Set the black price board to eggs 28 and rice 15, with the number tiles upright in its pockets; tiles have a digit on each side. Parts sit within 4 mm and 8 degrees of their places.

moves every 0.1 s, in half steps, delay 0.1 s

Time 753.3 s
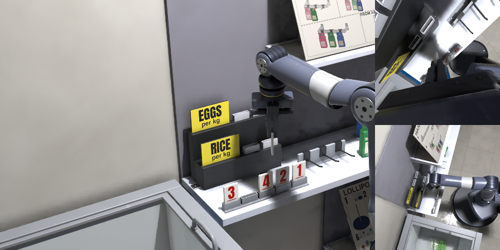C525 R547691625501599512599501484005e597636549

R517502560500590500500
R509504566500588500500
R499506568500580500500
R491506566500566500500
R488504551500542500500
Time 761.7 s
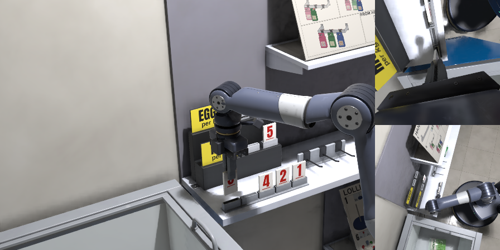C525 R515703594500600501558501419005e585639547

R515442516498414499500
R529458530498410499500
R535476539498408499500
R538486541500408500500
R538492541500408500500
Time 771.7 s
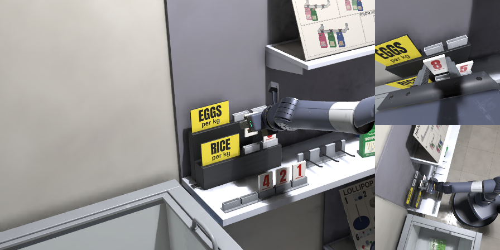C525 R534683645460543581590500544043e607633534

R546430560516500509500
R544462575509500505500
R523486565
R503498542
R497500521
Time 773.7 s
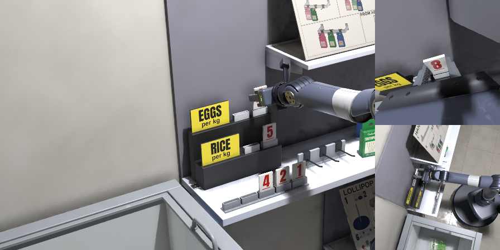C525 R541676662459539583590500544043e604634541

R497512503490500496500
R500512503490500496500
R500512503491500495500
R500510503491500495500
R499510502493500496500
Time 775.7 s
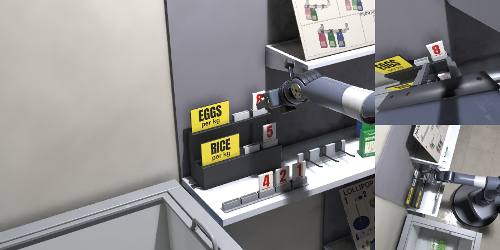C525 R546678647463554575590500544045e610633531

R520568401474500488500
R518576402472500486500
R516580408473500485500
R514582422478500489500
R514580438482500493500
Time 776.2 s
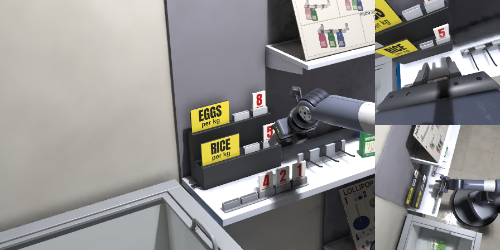C525 R551697620471574561590500544045e619634519

R510562461488500495500
R503540481
R501522493
hold
hold
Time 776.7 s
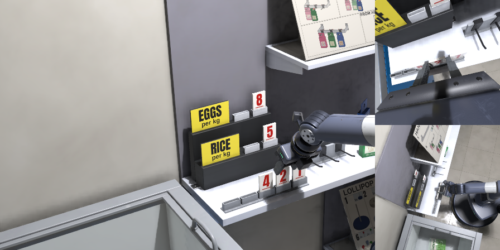C525 R553711611474580554590500544045e620634519

hold
hold
hold
R500500503
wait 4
R502498501500498500500
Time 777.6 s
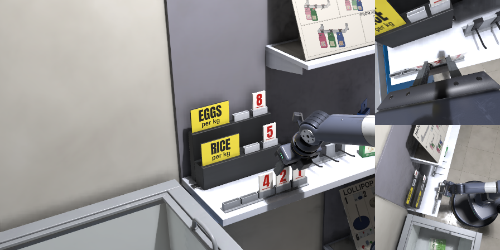C525 R553711611474580554590500544045e620634519

R500500503
R499504504
R498508506
R498510506
R498510506
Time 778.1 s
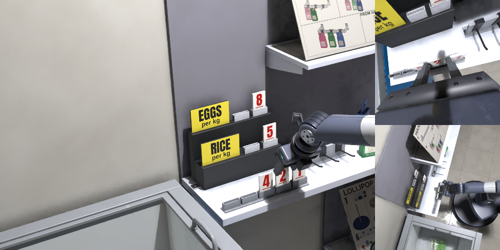C525 R553712612473580554589500545045e619634520

R500500500
hold
hold
hold
hold
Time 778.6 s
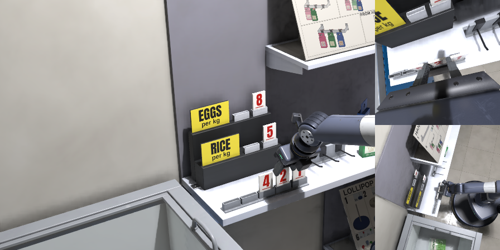C525 R553712612473580554589500545045e619634520

hold
hold
R501496498
R504494495
R502492494
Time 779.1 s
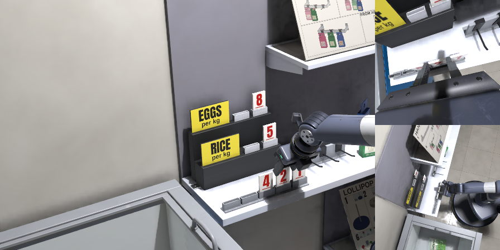C525 R553712612473580554589500545045e619634520

R501494496
R501496498
hold
hold
hold
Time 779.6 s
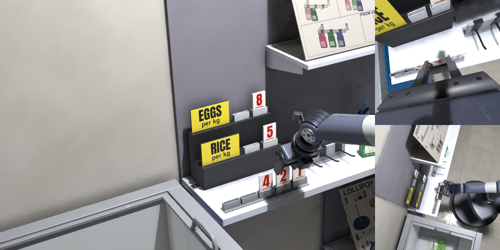C525 R554710611473580554589500545045e620634518

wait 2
R502502501
R500504503
R499506504
R498506506
R498508506
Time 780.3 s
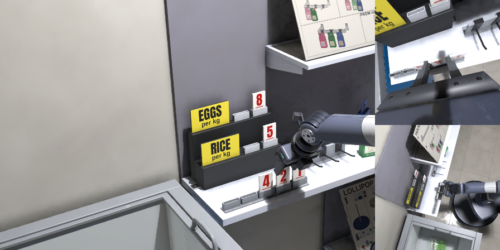C525 R553711611473580554589500545045e620634519

R498508506
R498508506
R498508506
R498508506
R498508506
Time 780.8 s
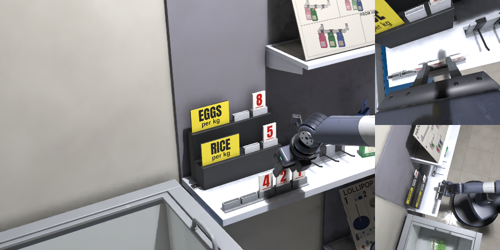C525 R553714613473580554589500545045e618634521

R498508506
R498508506
R498508506
R498506506
hold
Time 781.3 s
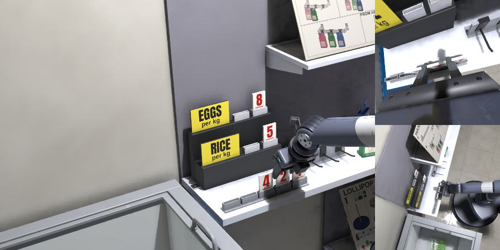C525 R552716614473580554589500545045e616634523

hold
R500498500500500500489
hold
R502500501
hold
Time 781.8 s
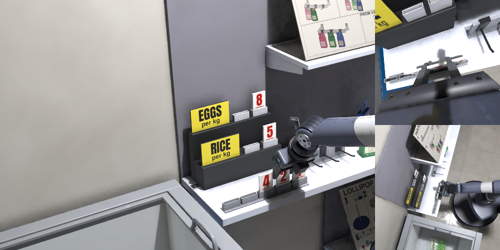C525 R552716615473580554589500545043e616634524

hold
hold
R500486500
R500468500
R500440500
R499416502
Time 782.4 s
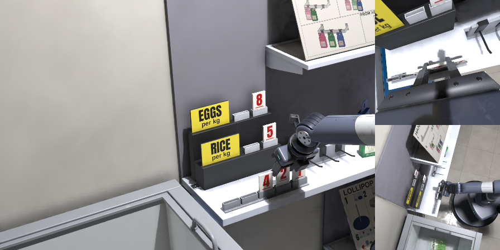C525 R552713615473580554589500545043e617634522

R491402513
R481398528
R466406545
R457416558
R450428570
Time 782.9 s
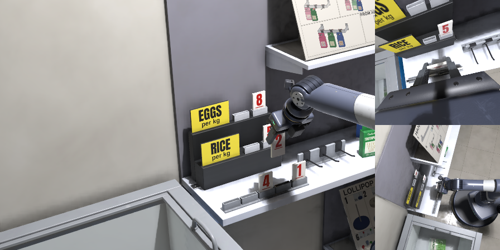C525 R548688620473580554589500545043e616634523

R447438576
R445448585
R447460589
R451474590
R456486581
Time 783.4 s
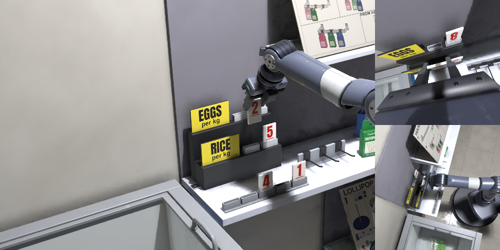C525 R533672641474580553589500545043e600635543

R468494562
R481498537
R494498516
R499498504500500500500
hold
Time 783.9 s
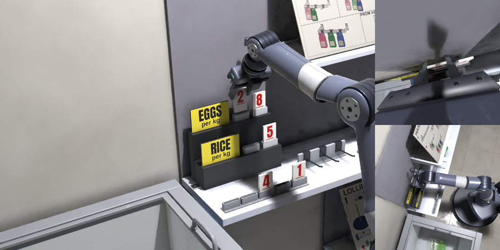C525 R526671655473580554589500545043e591639557

hold
hold
hold
R503498497
hold
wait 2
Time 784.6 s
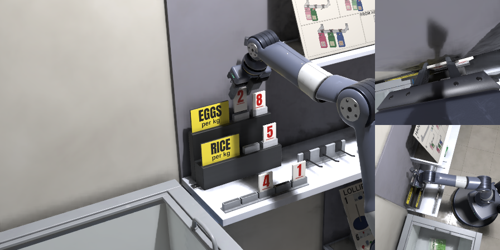C525 R526670655473580554589500545043e591639557

hold
R504502498
R504506498503500500500
R503508500
R501510498
R501510498
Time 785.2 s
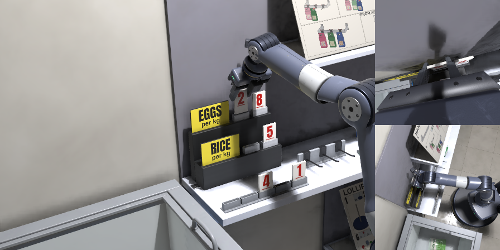C525 R526672655473579555589499545043e592639556

R501510498
R500510500
R500510500
R501510498
R501510498
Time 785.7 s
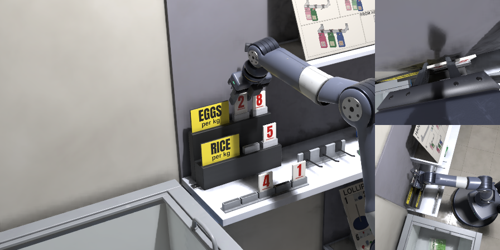C525 R526675655474580555589499545043e592639556

R501508498
R501506498500500500510
R501502498500500500509
hold
hold
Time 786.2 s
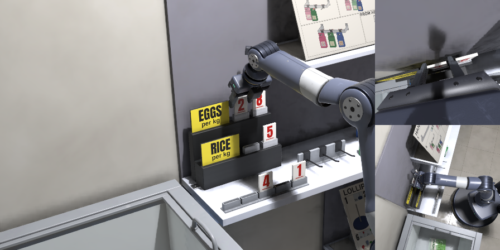C525 R526677655473579555589499545052e592639555

R502500501
hold
hold
R503496497
R505488491
R509476481
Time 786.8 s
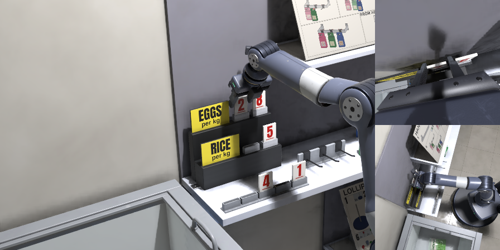C525 R526677655473579555589499545052e592639555

R520464464
R536462449
R554494438
R568534437
R573558436
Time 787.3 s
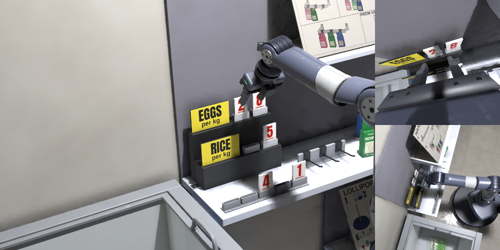C525 R536672643473579555589499545052e600635545

R574566439
R571568442
R570570444497500500500
R567574444
R563578449
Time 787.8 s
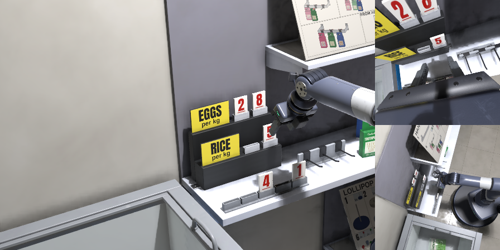C525 R555691627473579554589500545052e614633525

R553580454
R541576464
R525558477
R513538488
R505518497
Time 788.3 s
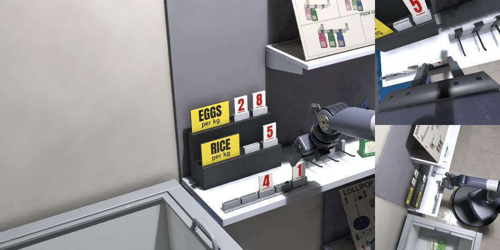C525 R566709617473579554589500545052e618635515

hold
R500500500
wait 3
R499500502
R497500503
hold
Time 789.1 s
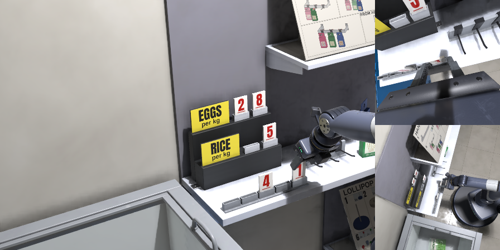C525 R566711617473580554589500545052e618635515

hold
hold
R499502502
R496506505
R495512509
R495516512
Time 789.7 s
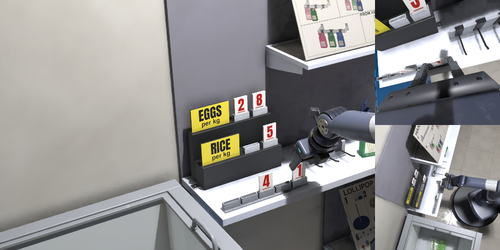C525 R565712618473580554589500545052e617634517

R494520513
R495518512
R496512510
R498508506
hold
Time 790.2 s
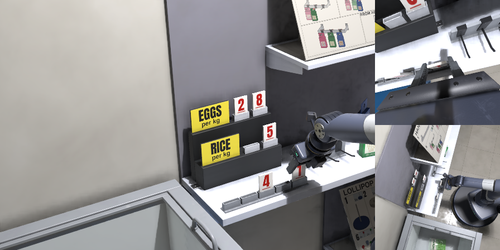C525 R564716621473580554589500545052e615634521

hold
R500500500500502500482
hold
hold
hold
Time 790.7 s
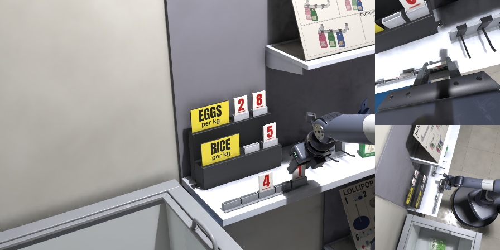C525 R564716621474580554590500544043e615634521

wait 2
R500486500
R500470500
R500442500
R496420502
R483410504
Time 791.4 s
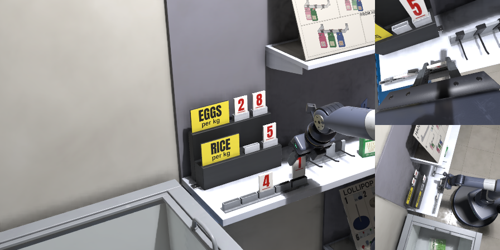C525 R564707621474580554590500544043e617634519

R462412510
R433438516
R411466526
R407490544
R412498559
